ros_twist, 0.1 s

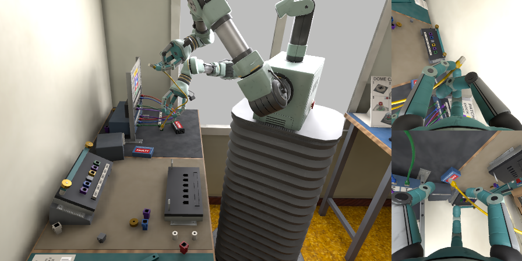R 493 116 173, 8 62 -78, -63 64 45, 58, tips 0 -54 146, 25 14 147, -24 14 147. L 468 232 417, 33 86 -39, 23 33 92, 15, tips 0 -28 100, 10 -5 147, -7 -3 146. Base. Camera -144 1034 697, 42 -77 -48, -87 -50 5

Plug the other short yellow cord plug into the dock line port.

right_twist: {linear: {x: 0.000, y: 0.000, z: 0.000}, angular: {x: 0.00, y: 0.00, z: 0.00}}
right_gripper: {position: 0.057}
right_thumb: {thumb_x: 0.000, thumb_y: 0.021, thumb_z: 0.005}
right_index: {index_x: 0.000, index_y: 0.000, index_z: 0.000}
right_middle: {middle_x: 0.000, middle_y: 0.000, middle_z: 0.000}
left_twist: {linear: {x: 0.000, y: 0.000, z: 0.000}, angular: {x: 0.00, y: 0.00, z: 0.00}}
left_gripper: {position: 0.017}
left_thumb: {thumb_x: 0.000, thumb_y: 0.000, thumb_z: 0.000}
left_index: {index_x: 0.000, index_y: 0.000, index_z: 0.000}
left_middle: {middle_x: 0.000, middle_y: 0.000, middle_z: 0.000}
cmd_vel: {linear: {x: 0.000, y: 0.000}, angular: {z: 0.00}}
